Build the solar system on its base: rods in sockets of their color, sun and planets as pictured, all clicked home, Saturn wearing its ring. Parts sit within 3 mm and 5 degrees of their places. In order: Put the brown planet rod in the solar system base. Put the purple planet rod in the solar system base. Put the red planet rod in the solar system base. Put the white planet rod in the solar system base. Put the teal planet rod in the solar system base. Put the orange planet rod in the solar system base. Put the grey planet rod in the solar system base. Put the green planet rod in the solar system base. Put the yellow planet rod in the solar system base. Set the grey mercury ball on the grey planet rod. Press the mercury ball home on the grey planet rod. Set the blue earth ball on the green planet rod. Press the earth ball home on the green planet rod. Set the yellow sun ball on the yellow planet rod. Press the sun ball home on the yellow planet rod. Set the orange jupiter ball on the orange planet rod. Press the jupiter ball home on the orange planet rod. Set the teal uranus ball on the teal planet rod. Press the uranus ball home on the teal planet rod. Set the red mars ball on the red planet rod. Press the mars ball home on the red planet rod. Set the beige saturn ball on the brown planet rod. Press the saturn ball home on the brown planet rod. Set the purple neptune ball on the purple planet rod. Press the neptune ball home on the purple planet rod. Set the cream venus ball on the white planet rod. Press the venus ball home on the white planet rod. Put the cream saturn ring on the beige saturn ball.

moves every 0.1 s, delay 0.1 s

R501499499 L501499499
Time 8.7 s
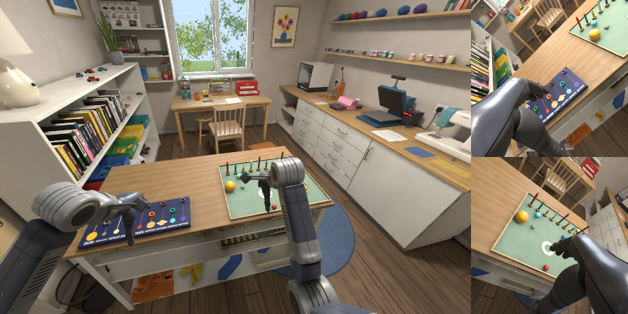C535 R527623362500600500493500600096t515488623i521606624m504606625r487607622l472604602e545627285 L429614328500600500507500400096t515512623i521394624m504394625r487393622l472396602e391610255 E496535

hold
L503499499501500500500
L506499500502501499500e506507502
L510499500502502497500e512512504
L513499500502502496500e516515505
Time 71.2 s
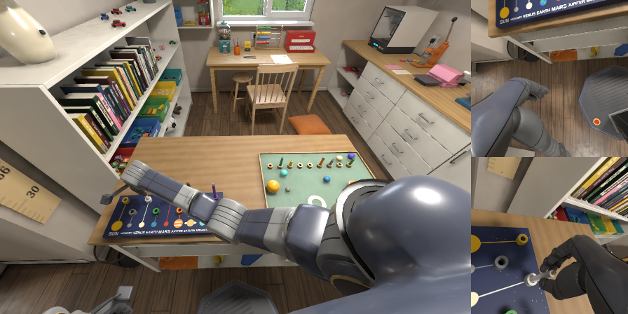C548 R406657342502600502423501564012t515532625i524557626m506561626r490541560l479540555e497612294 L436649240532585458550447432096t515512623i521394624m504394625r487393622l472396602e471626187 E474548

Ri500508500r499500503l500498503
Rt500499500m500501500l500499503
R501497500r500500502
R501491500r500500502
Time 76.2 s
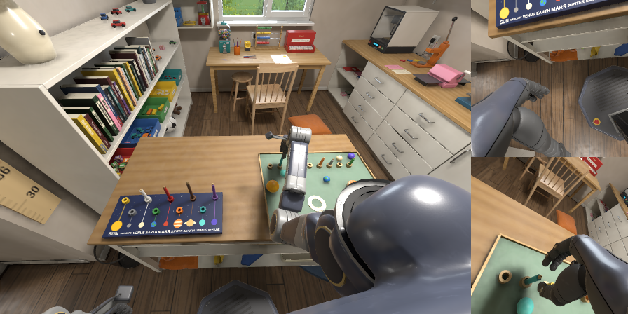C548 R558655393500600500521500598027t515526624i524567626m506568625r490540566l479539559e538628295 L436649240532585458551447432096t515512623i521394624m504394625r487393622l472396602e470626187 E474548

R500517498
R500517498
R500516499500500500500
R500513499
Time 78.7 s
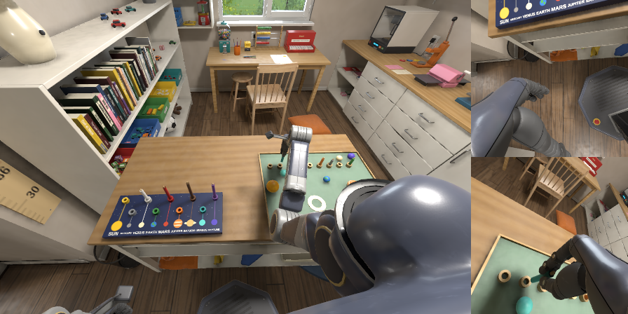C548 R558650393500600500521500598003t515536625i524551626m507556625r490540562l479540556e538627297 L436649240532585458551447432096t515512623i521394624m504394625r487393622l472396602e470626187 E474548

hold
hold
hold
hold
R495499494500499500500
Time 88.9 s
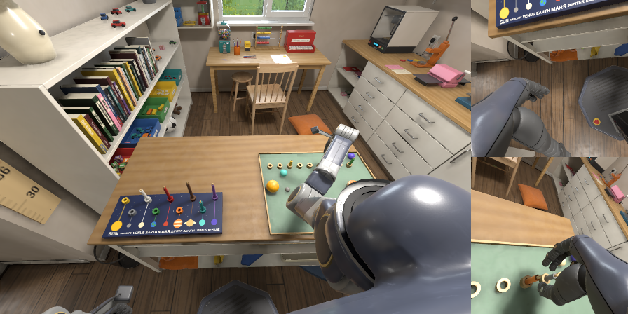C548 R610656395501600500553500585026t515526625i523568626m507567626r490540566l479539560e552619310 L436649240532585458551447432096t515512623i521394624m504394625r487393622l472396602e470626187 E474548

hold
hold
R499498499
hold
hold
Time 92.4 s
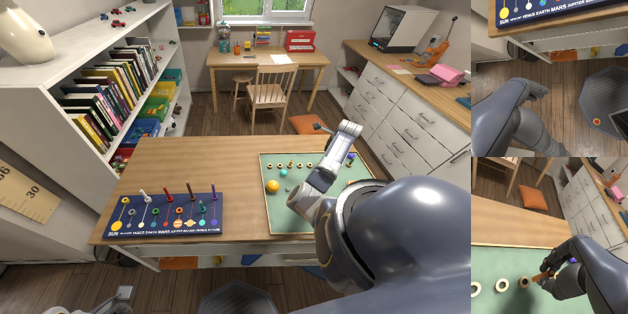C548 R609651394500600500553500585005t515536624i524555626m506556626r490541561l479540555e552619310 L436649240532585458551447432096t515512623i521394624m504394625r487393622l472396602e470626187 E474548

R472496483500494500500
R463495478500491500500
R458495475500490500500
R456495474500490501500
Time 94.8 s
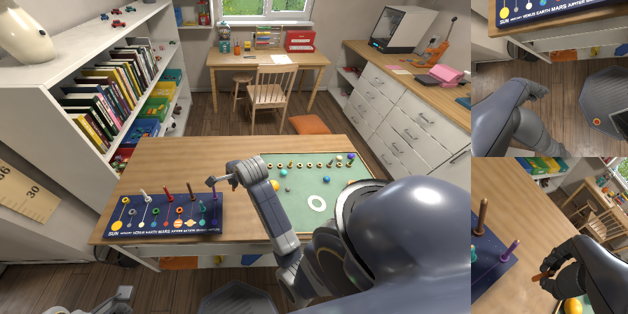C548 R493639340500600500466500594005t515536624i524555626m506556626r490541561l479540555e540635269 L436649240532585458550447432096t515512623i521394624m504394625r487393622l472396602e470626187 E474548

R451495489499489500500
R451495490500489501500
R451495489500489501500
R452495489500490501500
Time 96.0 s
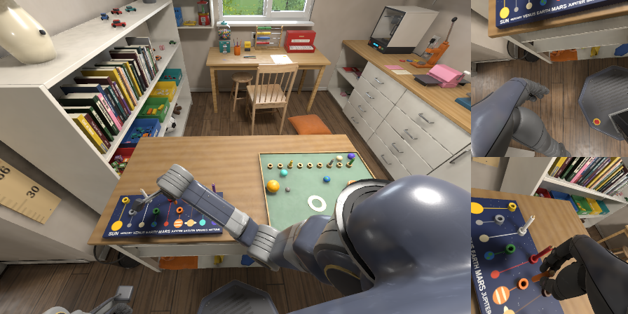C548 R442646330500600499434501575005t515536624i524555626m506556626r490541561l479540555e524630283 L436649240532585458550447432096t515512623i521394624m504394625r487393622l472396602e471626187 E474548

R501500500
hold
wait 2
R502499499
R503499500
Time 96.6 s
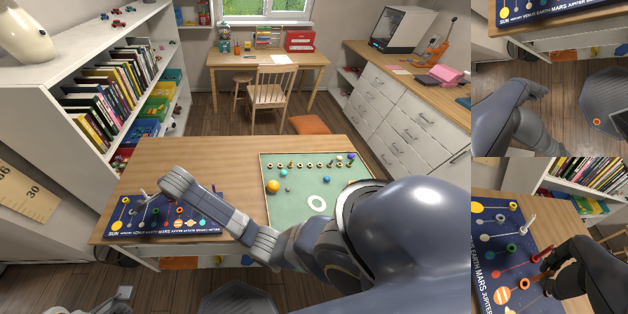C548 R442646330500600499434501575005t515536624i524555626m506556626r490541561l479540555e524630283 L436649240532585458550447432096t515512623i521394624m504394625r487393622l472396602e471626187 E474548

R502500500
hold
hold
hold
R501506499
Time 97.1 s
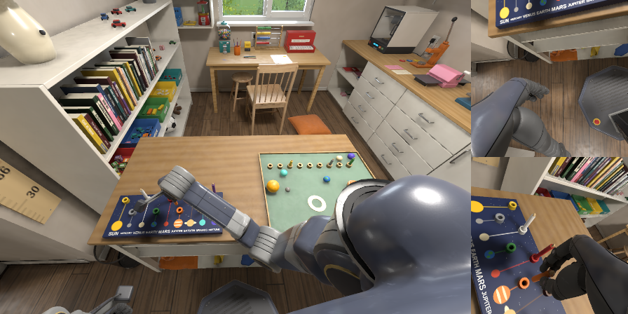C548 R443646330500600499434501575005t515536624i524555626m506556626r490541561l479540555e524630283 L436649240532585458550447432096t515512623i521394624m504394625r487393622l472396602e471626187 E474548

R500514499500499500500
R500521499
R501525499501500500500
R501522499
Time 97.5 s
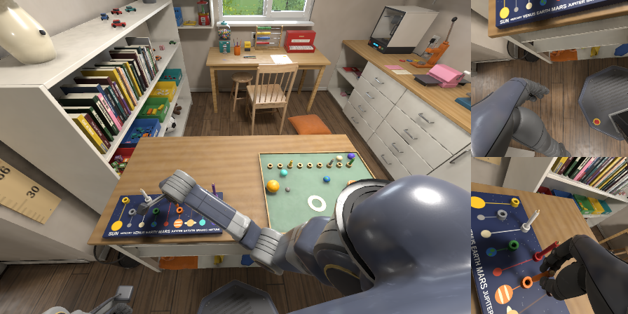C548 R442654330500600499434501575005t515536624i524555626m506556626r490541561l479540555e527632280 L436649240532585458550447432096t515512623i521394624m504394625r487393622l472396602e471626187 E474548

R501516499
R501513500
R501511500500500500500
R501506499
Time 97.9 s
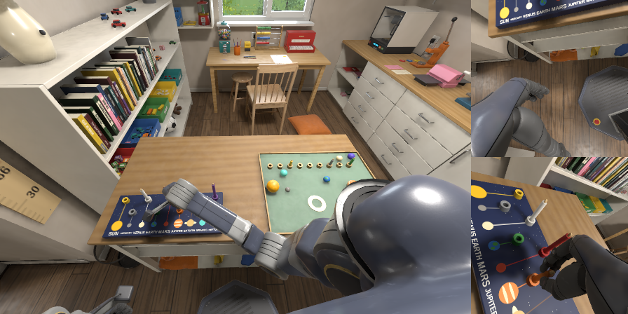C548 R442661330500600500434500575005t515536624i524555626m506556626r490541561l479540555e528632279 L436649240532585458550447432096t515512623i521394624m504394625r487393622l472396602e471626187 E474548

hold
hold
Rt500502500i499499500m500499500
Rt500501500i500499500m500499500
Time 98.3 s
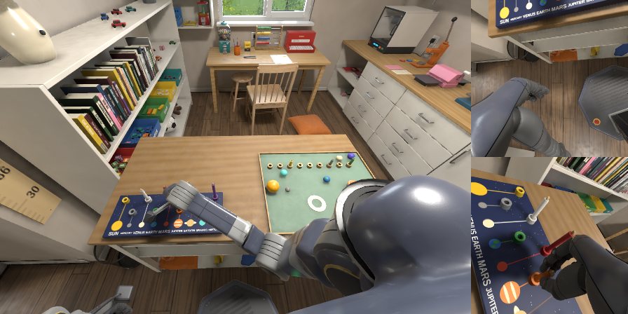C548 R442662330500600500434500575005t515535625i524555626m506556626r490541561l479540555e528632279 L436649240532585458550447432096t515512623i521394624m504394625r487393622l472396602e471626187 E474548

Rt500499500i500502500m500502500
Rt500497500i500503500m500503500
Rt500496500i500505500m500505500
Rt500492500i500510500m500509500r500500501l500500501
Rt500494500i500509500m500508500r500500502l500499502
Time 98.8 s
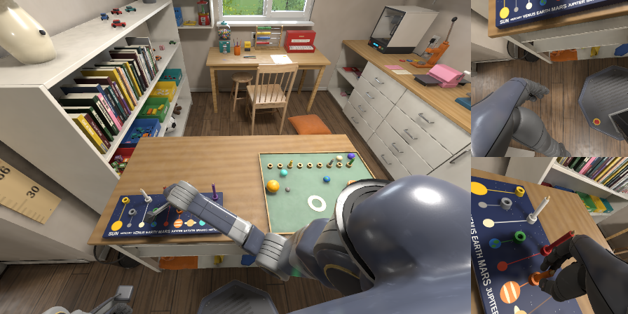C548 R443662330500600500434501575015t515531625i524560626m506561626r490541561l478540555e528632279 L436649240532585458550447432096t515512623i521394624m504394625r487393622l472396602e471626187 E474548

Rr500499503l501499503
Rr500499503
Rl500500502
Rr500500502
Rl500500502
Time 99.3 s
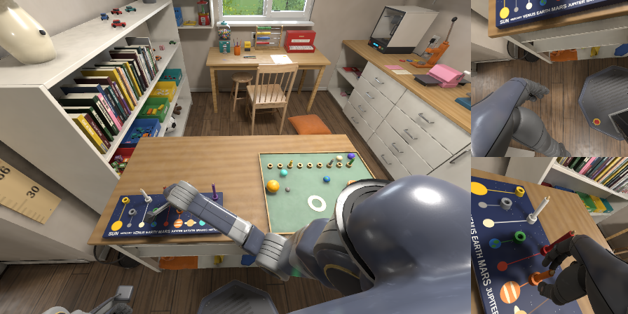C548 R442662330500600500434500575025t515527625i524567626m506567626r491540565l479539558e528632279 L436649240532585458550447432096t515512623i521394624m504394625r487393622l472396602e471626187 E474548

R500495500
R500487500
R501474499
R501459499
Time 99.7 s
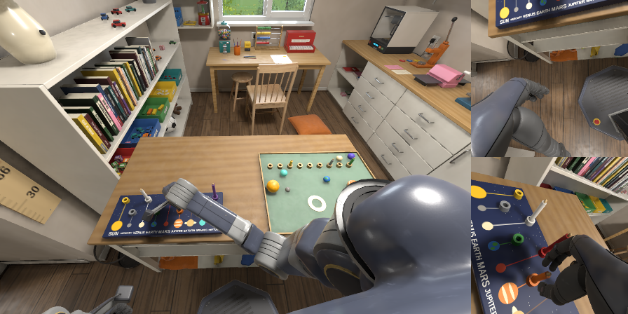C548 R442656330500600500434500575025t515527625i524567626m506567626r491540566l479539560e527632280 L436649240532585458550447432096t515512623i521394624m504394625r487393622l472396602e471626187 E474548

R504451501
R512451503500502500500
R524461508500505499500t500499500i500501500m500501500
R538477513500508499500
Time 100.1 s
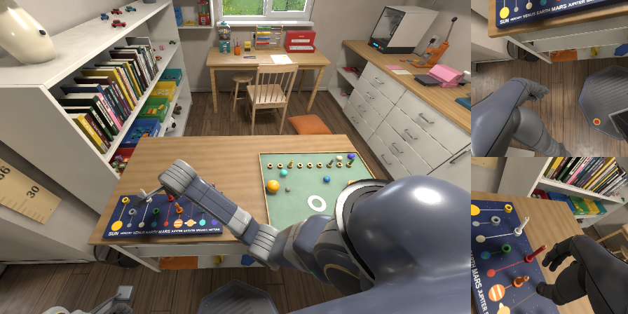C548 R448636332501600500436500577025t515527625i524567626m506567626r491540566l479539560e523629285 L436649240532585458550447432096t515512623i521394624m504394625r487393622l472396602e471626187 E474548

R547492516500510500500
R551501517500511500500
R551505517500511500500
R550506517500511500500
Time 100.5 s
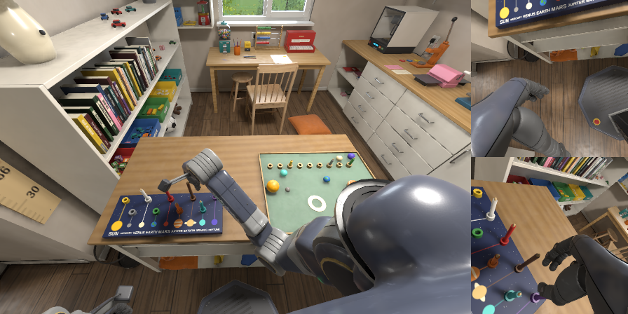C548 R469635339500600500450500587027t515526625i524567626m506568626r491540566l479539560e531633280 L436649240532585458550447432096t515512623i521394624m504394625r487393622l472396602e471626187 E474548

R549505518500511500500
R550505518500510499500
R550506517500510499500
R549505516500511500500
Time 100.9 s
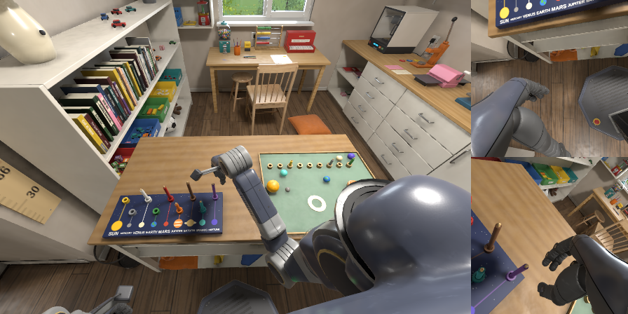C548 R492638348500600500465500594027t515526625i524567626m506568626r491540566l479539560e537634274 L436649240532585458550447432096t515512623i521394624m504394625r487393622l472396602e471626187 E474548

R549505517500511500500
R550505517500511499500
R550505517500511500500
R550505517500511500500
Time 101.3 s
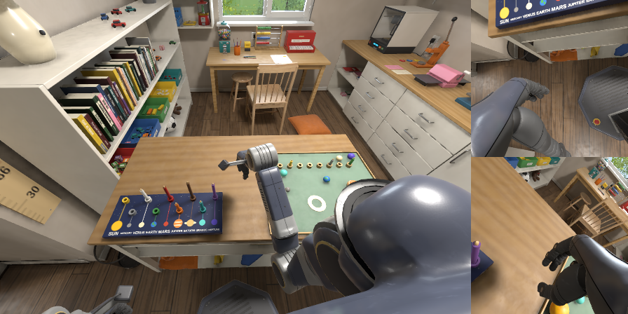C548 R514640356500600499481501598027t515526625i524567626m506568626r491540566l479539560e539635272 L436649240532585458550447432096t515512623i521394624m504394625r487393622l472396602e470626187 E474548

R549505517501511499500
R549505517501511499500
R550505516500511500500
R550505516500510500500
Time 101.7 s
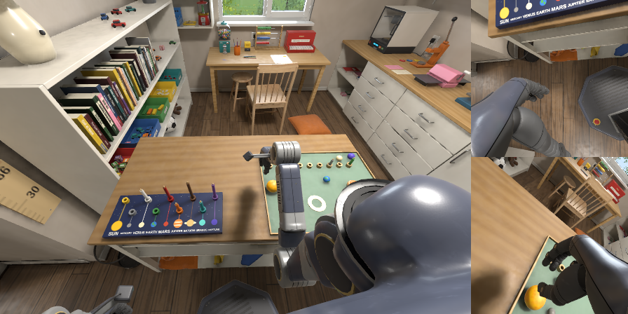C548 R536643364500600499498501600027t515526625i524567626m506568626r491540566l479539560e539634275 L436649240532585458550447432096t515512623i521394624m504394625r487393622l472396602e470626187 E474548

R549505517501510500500
R549505517501511499500
R550504517500511499500
R550504517500511500500
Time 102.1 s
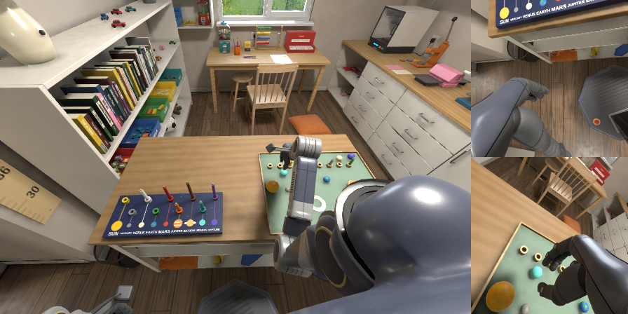C548 R558645372500600499514501599027t515526625i524567626m506568626r491540566l479539560e540633282 L436649240532585458551447432096t515512623i521394624m504394625r487393622l472396602e470626187 E474548

R549505516501511500500
R549505516501511499500
R549504517501511499500
R549504517500511500500
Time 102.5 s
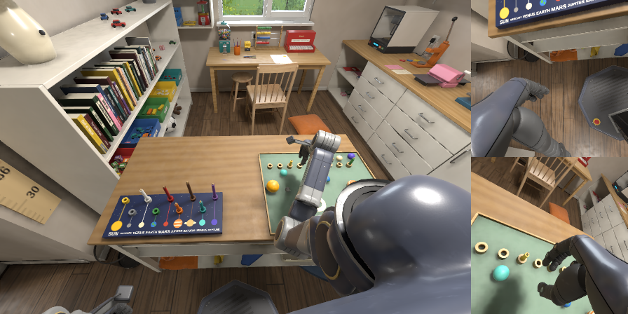C548 R580648380500600500531500595027t515526625i524568626m506568626r491540566l479539560e543629293 L436649240532585458551447432096t515512623i521394624m504394625r487393622l472396602e470626187 E474548

R549505516500511500500
R549505516501511499500
R549504517501511499500
R549504517501511499500
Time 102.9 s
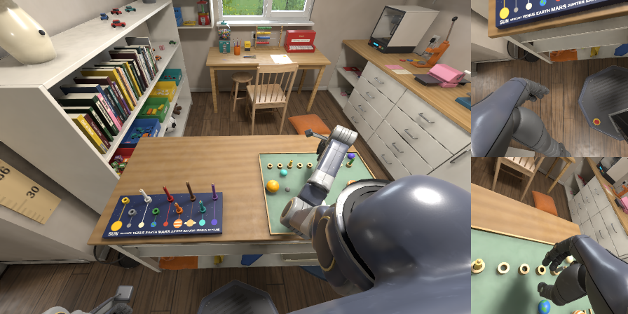C548 R603651388499600499547501589027t515526625i524568626m506568626r491540566l479539560e550623305 L436649240532585458551447432096t515512623i521394624m504394625r487393622l472396602e470626187 E474548

R548506516501510499500
R545509515500510499500
R533512511500508499500
R514516505
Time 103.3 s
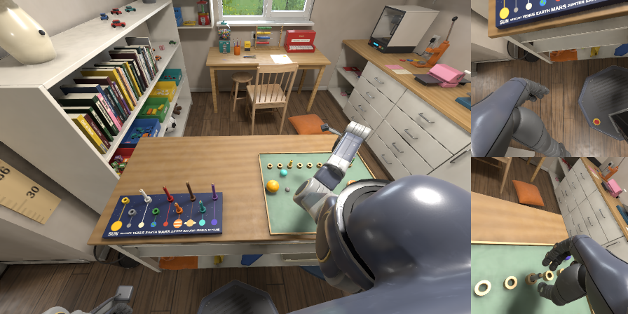C548 R622655395499600499559501581027t515526625i524568626m506568626r491540566l479539560e559614314 L436649240532585458551447432096t515512623i521394624m504394625r487393622l472396602e470626187 E474548

R502513500
R498506499
R498500499501500500500
R499499499
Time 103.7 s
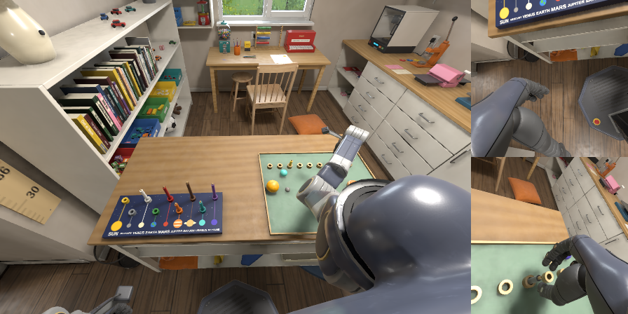C548 R622659395500600500559500581027t515526625i524568626m506568626r491540566l479539560e560614313 L436649240532585458551447432096t515512623i521394624m504394625r487393622l472396602e470626187 E474548

hold
hold
hold
R498498499
hold
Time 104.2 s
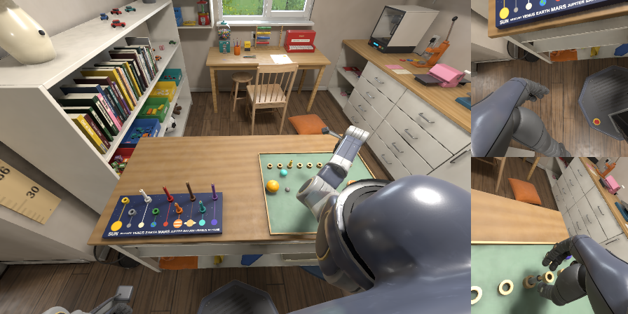C548 R622659395500600500559500581027t515526625i524568626m506568626r491540566l479539560e560614313 L436649240532585458551447432096t515512623i521394624m504394625r487393622l472396602e470626187 E474548

hold
hold
R500505497
R500511496500501500500
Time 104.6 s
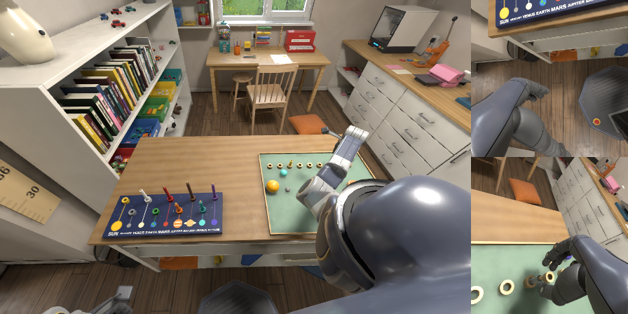C548 R622660395500600500559500581027t515526625i524568626m506568626r491540566l479539560e560614313 L436649240532585458551447432096t515512623i521394624m504394625r487393622l472396602e470626187 E474548

R500516496
R500517497
R500516498
R499512498
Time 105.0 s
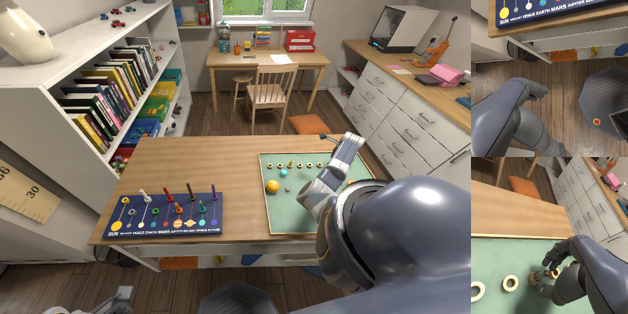C548 R622668395500600500560500580027t515526625i524568626m506568626r491540566l479539560e560615312 L436649240532585458551447432096t515512623i521394624m504394625r487393622l472396602e470626187 E474548

R499506498
hold
R500499499
Rt500505500i500494500m500495500
Rt500506500m500494500
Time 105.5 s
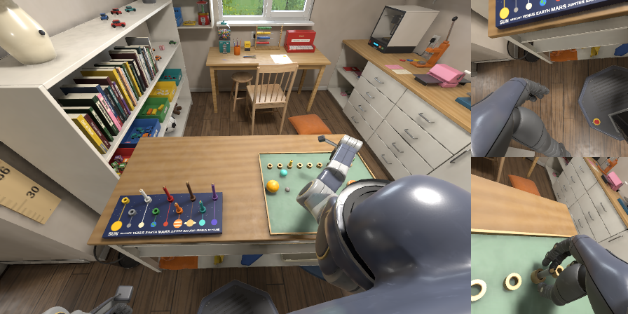C548 R622670394500600500560500580025t515527625i524566626m506567626r491540566l479539560e560615311 L436649240532585458551447432096t515512623i521394624m504394625r487393622l472396602e470626187 E474548

Rt500506500i500493500m500494500
Rt500505500i499493500m500494500
Rt500505500i500493500m500494500
Rt500505500i500493500m500494500
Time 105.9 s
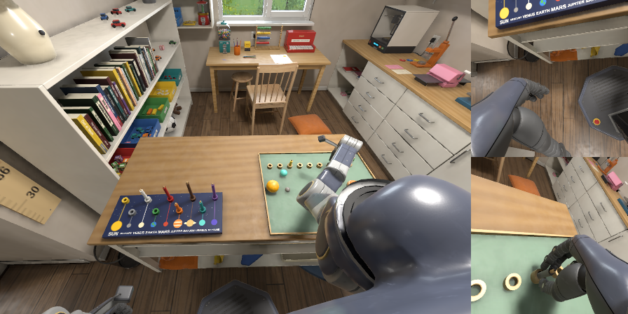C548 R622669394500600500560500580009t515534625i524557626m506559626r491540566l479539560e560615311 L436649240532585458551447432096t515512623i521394624m504394625r487393622l472396602e470626187 E474548

Rt500505499i500493499m500494499
Rt500502499i499497499m500498499
Rt501506498i499498498m500498498r500500499l500500498
Ri499499499r500500497l500500497
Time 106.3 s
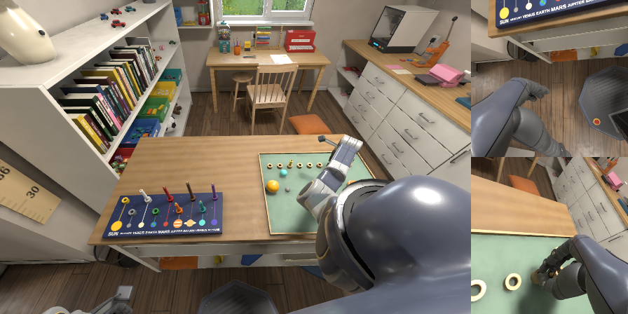C548 R622669394500600500560500580005t515535625i524554626m506556626r491540566l479539560e560615311 L436649240532585458551447432096t515512623i521394624m504394625r487393622l472396602e470626187 E474548

R499497499
R500491499t500504499i499497499r500500497l500501498
R500483499
R500473499
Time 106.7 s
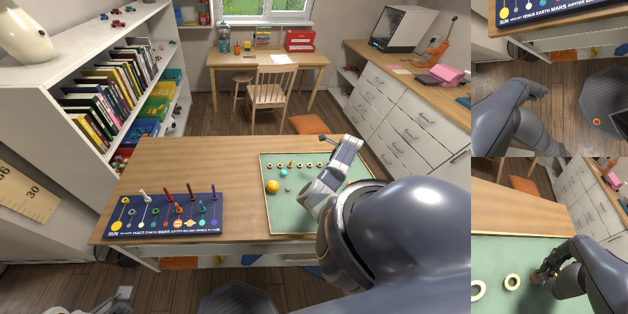C548 R622666394500600500560500580005t515536624i524555626m506556625r491540562l478540556e560615312 L436649240532585458551447432096t515512623i521394624m504394625r487393622l472396602e470626187 E474548

R499467499r499501499l500500499
R499470499
R499478499
R500488499
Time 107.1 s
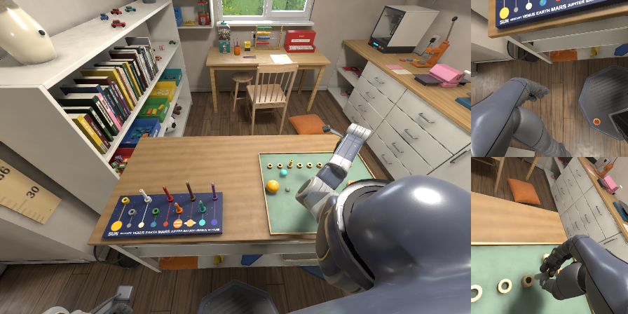C548 R622654394500600500560500580005t515536624i524554625m506556625r490541561l478540556e559614313 L436649240532585458551447432096t515512623i521394624m504394625r487393622l472396602e470626187 E474548

hold
R500499498
hold
R498499498
R491498497500498500500
